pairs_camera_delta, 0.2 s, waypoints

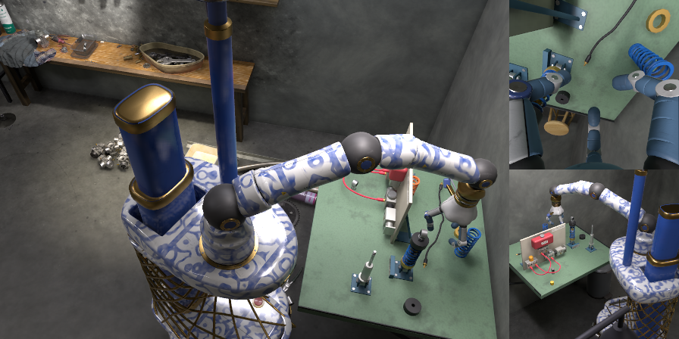R 548 181 1286, -2 68 73, 92 30 -25, 56, tips 0 -42 144, 30 17 136, -28 16 135. Base. Camera 1923, 0 -64 -77

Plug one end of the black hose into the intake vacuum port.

position x=-2 y=+24 z=+27 rotation rx=+0.1 ry=+0.1 rz=-0.1 grip=-23 thumb thumb_x=+0 thumb_y=+14 thumb_z=-12 index index_x=-10 index_y=-5 index_z=-3 middle middle_x=+8 middle_y=-5 middle_z=-2 | base forward=+1 left=+0 turn_left=+0.0
